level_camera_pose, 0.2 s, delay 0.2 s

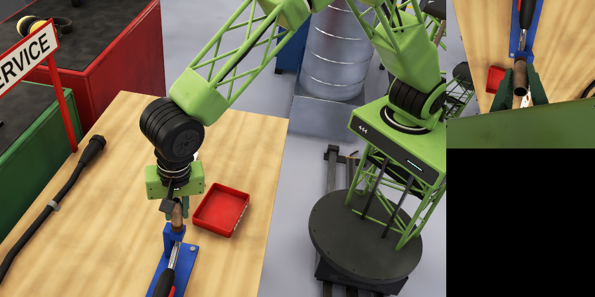R -72 684 545, 0 100 0, -98 0 -18, 25. Camera 841, 3 66 75, 100 -4 0
R482671386500600500402500482025

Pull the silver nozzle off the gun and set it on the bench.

R482669386500600500402500481000
